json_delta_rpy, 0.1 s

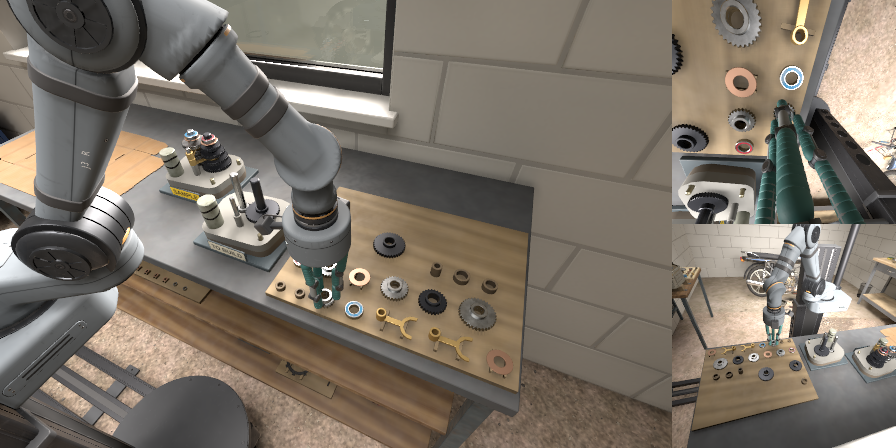R 318 -390 37, -1 1 -100, -60 -80 0, 27. Base. Camera 27 -577 557, 63 33 -70, 43 -90 -4

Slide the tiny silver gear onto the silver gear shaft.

{"arm": {"position": {"x": 3.6, "y": 8.6, "z": 13.0}, "rotation": {"roll": 0.0, "pitch": 0.0, "yaw": 1.2}, "grip": 0.14}}
